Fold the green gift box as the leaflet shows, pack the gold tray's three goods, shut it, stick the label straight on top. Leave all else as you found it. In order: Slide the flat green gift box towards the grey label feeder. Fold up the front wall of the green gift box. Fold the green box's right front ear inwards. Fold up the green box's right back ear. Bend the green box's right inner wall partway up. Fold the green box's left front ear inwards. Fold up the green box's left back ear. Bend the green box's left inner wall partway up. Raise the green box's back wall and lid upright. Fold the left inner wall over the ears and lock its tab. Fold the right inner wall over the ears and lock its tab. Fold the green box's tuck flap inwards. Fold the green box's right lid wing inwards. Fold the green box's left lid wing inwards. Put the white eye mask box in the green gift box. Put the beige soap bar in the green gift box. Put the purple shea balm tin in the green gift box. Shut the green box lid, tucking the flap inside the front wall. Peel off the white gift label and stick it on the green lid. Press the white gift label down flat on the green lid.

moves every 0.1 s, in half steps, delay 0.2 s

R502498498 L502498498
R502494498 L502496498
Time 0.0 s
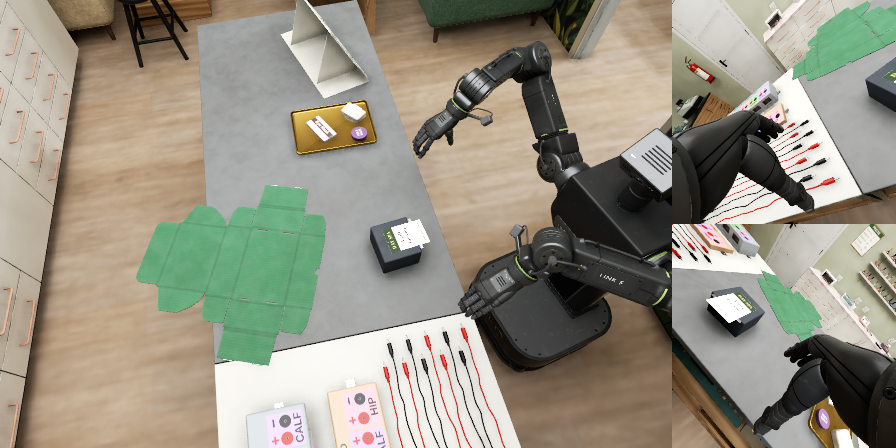C560 R560741452500600500408500461081t513490603i518589604m503590605r489590602l476588586e633720512 L572734339500600500592500539081t513510603i518411604m503410605r489410602l476412586e664700320

R502486498e498486500 L502486498e498488500
R504472501e500472500 L504472501e498474500
R504456501e500456500 L504456501e500456500
R504440501e500446498 L504442501e498448502
R502430498e499438496 L502432498e498444502
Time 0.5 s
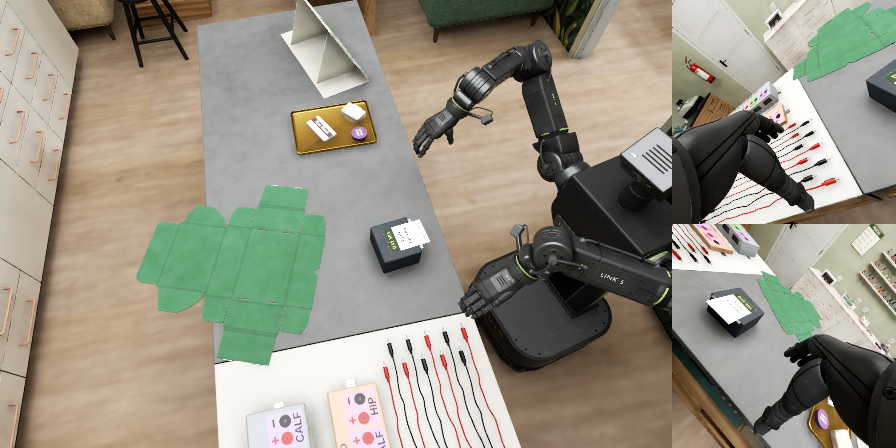C560 R560739452501600500408500461081t513490603i518589604m503590605r489590602l476588586e633718511 L572732339500600500592500539081t513510603i518411604m503410605r489410602l476412586e664698320

R502430498e499436496 L502430498e498442502
R502434498e498438498 L502434498e498442502
R502440498e500440498 L502438498e498442500
R502440498e498442500 L502440498e498442500
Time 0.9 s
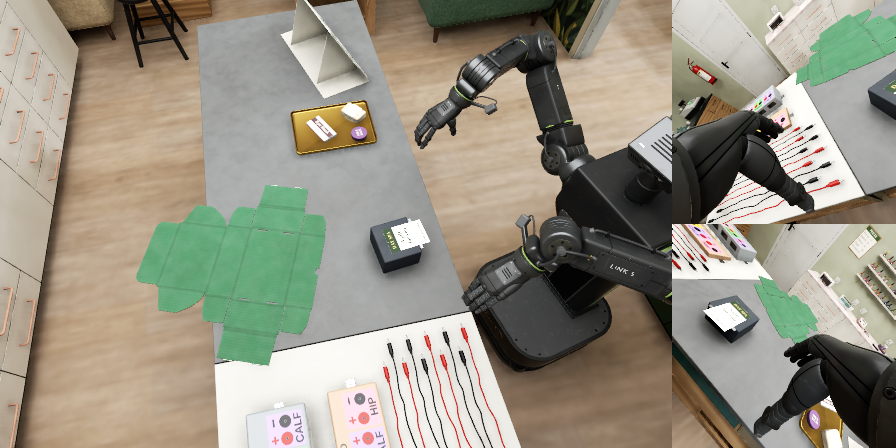C560 R560730452500600500408500461081t513490603i518589604m503590605r489590602l476588586e633709511 L572723339500600500592500539081t513510603i518411604m503410605r489410602l476412586e664690320

R502442498e498442500 L502442498e498442500
R504442499e500442500 L504442499e500442500
R504442499e500442500 L504444499e500444500
R504440499e500442498 L504442499e500444500
